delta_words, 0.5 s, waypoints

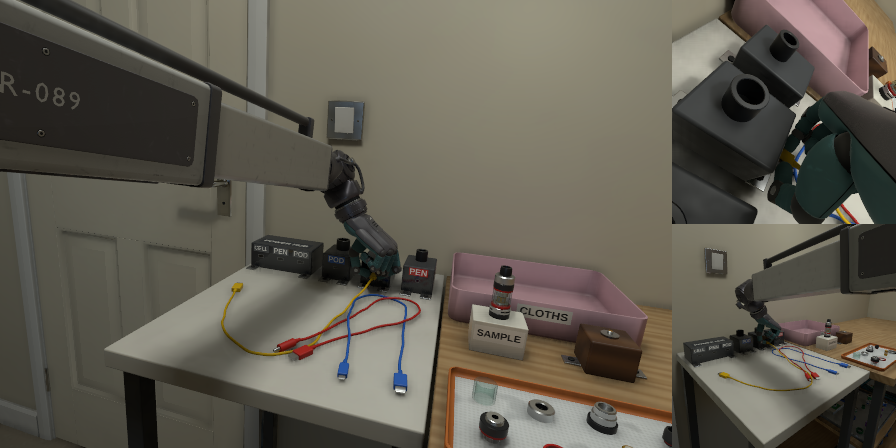R 89 283 750, -9 100 3, 94 9 -33, 0, tips 15 35 104, 18 61 105, 7 32 70, -8 29 65, -17 30 57. Base. Camera 302, 1 22 98, 100 -6 0

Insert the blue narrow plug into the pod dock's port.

R left 16 up 45 near 62 ccw 14 open 11t502490500i499509500m500503515r499502510l500501513 B500500500
